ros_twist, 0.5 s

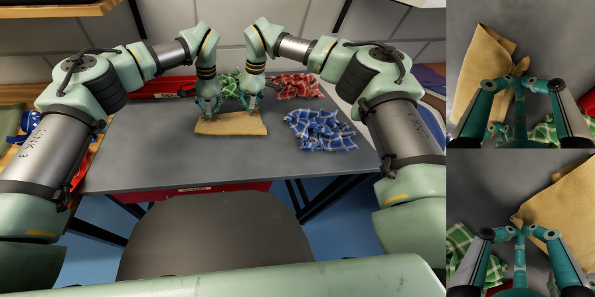R 611 -149 800, 0 0 -100, -44 90 0, 0, tips 0 -8 143, 5 5 143, -4 1 141. L 594 4 799, 0 0 -100, 55 83 0, 0, tips 0 9 143, 6 -3 142, -4 -4 141. Base. Head -5 51. Camera 102 -7 1207, 62 -5 -78, -8 -100 0

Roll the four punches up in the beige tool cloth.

right_twist: {linear: {x: 0.007, y: -0.002, z: -0.004}, angular: {x: 0.00, y: 0.00, z: 0.00}}
right_gripper: {position: 0.003}
right_thumb: {thumb_x: 0.000, thumb_y: -0.056, thumb_z: 0.032}
right_index: {index_x: 0.064, index_y: 0.038, index_z: 0.049}
right_middle: {middle_x: -0.065, middle_y: 0.038, middle_z: 0.047}
left_twist: {linear: {x: 0.007, y: 0.000, z: -0.005}, angular: {x: 0.00, y: -0.01, z: 0.00}}
left_gripper: {position: 0.006}
left_thumb: {thumb_x: 0.000, thumb_y: 0.056, thumb_z: 0.030}
left_index: {index_x: 0.064, index_y: -0.036, index_z: 0.046}
left_middle: {middle_x: -0.064, middle_y: -0.036, middle_z: 0.046}
cmd_vel: {linear: {x: 0.000, y: 0.000}, angular: {z: 0.000}}
head: {pan: 0.00, tilt: 0.00}
